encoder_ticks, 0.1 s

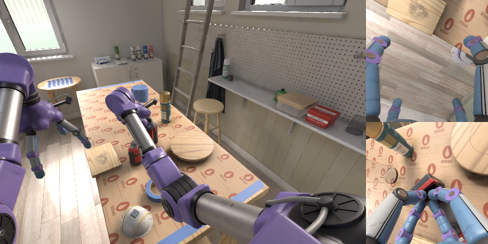R joints 48 -1 73 10 -119 -95, 790 -372 1047, 35 -48 -81, -48 65 -59, 12, tips 0 -15 178, 17 0 179, 0 17 178, -17 0 179. L joints 75 -21 40 62 -157 151, 737 6 1139, 0 0 -100, -42 -91 0, 195, tips 0 110 179, 110 0 179, 0 -110 179, -110 0 179. Camera 90 -55 1551, 66 -52 -54, -62 -78 0
2590,2031,2875,2165,694,968,12,0,-15,178,17,0,179,0,17,178,-17,0,179,2904,1807,2505,2753,261,3765,195,0,110,179,110,0,179,0,-110,179,-110,0,179

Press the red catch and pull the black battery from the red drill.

2587,2034,2869,2162,706,965,15,0,-18,179,17,0,179,0,17,178,-17,0,179,2906,1807,2499,2748,268,3759,195,0,110,179,110,0,179,0,-110,179,-110,0,179
